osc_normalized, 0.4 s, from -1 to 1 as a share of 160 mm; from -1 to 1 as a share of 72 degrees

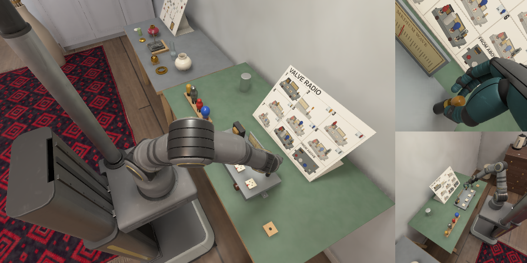R 484 -133 89, -2 -1 -100, 99 10 -2, 20, tips 13 23 104, 20 55 105, 6 55 105. Base. Camera 107 -347 835, 22 55 -81, 90 -43 -5

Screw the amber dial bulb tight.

[0.001, -0.002, 0.003, -0.001, -0.003, 0.640, 0.51, 0.000, 0.000, 0.000, 0.000, 0.000, 0.000, 0.000, 0.000, 0.000, 0.000, 0.000, 0.000]
